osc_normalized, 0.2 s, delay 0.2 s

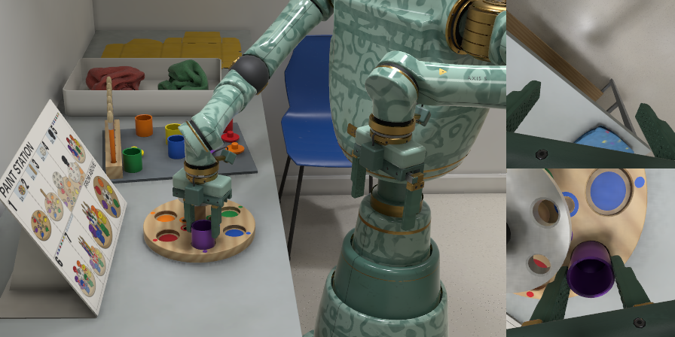R 525 -20 62, 0 1 -100, -56 83 1, 46. L 410 370 272, 1 0 -100, 0 100 0, 110. Base. Camera 1136 1109 843, -49 -75 -45, -84 54 1

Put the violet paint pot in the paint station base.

[0.005, 0.001, 0.001, 0.000, 0.000, 0.000, -0.08, 0.000, 0.000, 0.000, 0.000, 0.000, 0.000, -1.00, 0.000, 0.000, 0.000]
